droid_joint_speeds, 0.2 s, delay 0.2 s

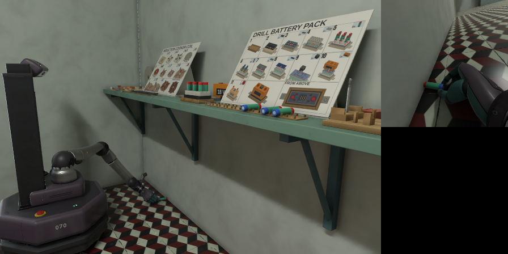R joints -43 94 -26 61 -50 46 -159, 668 104 13, 75 -13 -65, -14 -99 2, 5, tips 16 31 124, 16 59 125, 7 44 67, -9 40 59, -21 40 54. Torso joints 28. Base. Camera -71 -1549 907, 51 84 -19, 85 -52 0

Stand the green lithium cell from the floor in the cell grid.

[-0.12, -0.34, 0.03, 0.48, 0.06, -0.16, 0.21, 1.00, 0.000, 0.000, 0.000, 0.000, 0.000, 0.000, 0.000, 0.001, -0.014, 0.000, 0.000, 0.000, -0.001, 0.005, -0.009, 0.000, 0.000, 0.000, 0.00]
